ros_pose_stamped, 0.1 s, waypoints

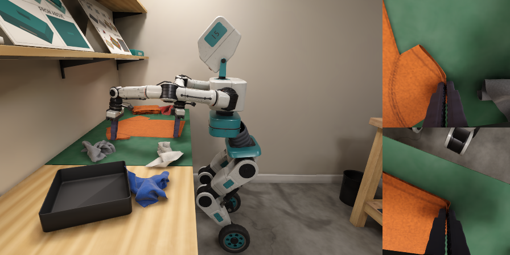R 333 165 16, 12 3 -99, -29 96 0, 4. L 673 253 16, 16 -1 -99, 0 100 -1, 4. Base. Camera 172 1336 443, 6 -95 -31, -100 -7 2
right_pose: {position: {x: 0.3334, y: 0.1653, z: 0.0156}, orientation: {x: -0.148, y: 0.987, z: 0.007, w: 0.060}}
right_gripper: {position: 0.0043}
left_pose: {position: {x: 0.6730, y: 0.2534, z: 0.0156}, orientation: {x: -0.001, y: 0.997, z: -0.004, w: 0.083}}
left_gripper: {position: 0.0045}
base: {forward: 0.0000, left: 0.0000, turn_left: 0.000}

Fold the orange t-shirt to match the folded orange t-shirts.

right_pose: {position: {x: 0.3353, y: 0.1606, z: 0.0126}, orientation: {x: -0.146, y: 0.988, z: 0.009, w: 0.056}}
right_gripper: {position: 0.0064}
left_pose: {position: {x: 0.6730, y: 0.2497, z: 0.0106}, orientation: {x: 0.001, y: 0.997, z: 0.001, w: 0.080}}
left_gripper: {position: 0.0067}
base: {forward: 0.0000, left: -0.0001, turn_left: 0.001}
